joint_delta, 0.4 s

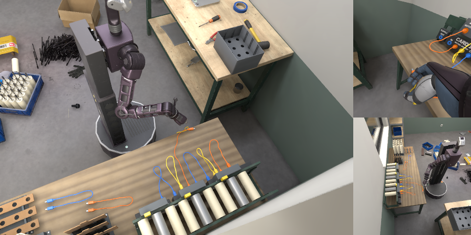R joints -28 12 51 126 35 -79 38, 251 -414 827, 26 34 -90, 48 -86 -18, 21, tips 12 22 104, 20 56 105, 5 56 105, -8 34 55, -18 33 50. Torso joints 684. Base. Camera -258 -1017 2232, 30 39 -87, 86 -50 8

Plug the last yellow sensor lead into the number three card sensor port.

R499502505509504490503499t500500500r500500500l500500500 T456
